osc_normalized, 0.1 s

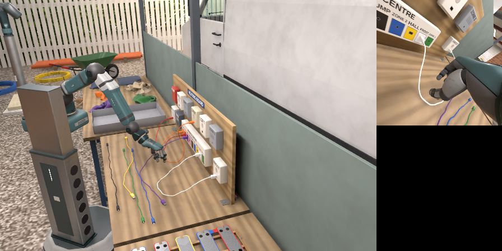R 32 -651 115, 4 -21 -98, -14 -97 21, 17, tips 15 24 124, 15 69 125, 6 44 74. Base. Camera -1245 -1406 964, 83 38 -40, 40 -92 -4

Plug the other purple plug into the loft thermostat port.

[-0.128, -0.054, -0.029, 0.028, 0.088, 0.032, 0.64, 0.000, 0.000, 0.000, 0.000, 0.000, 0.000, 0.000, 0.000, 0.000, 0.000, 0.000, 0.000]
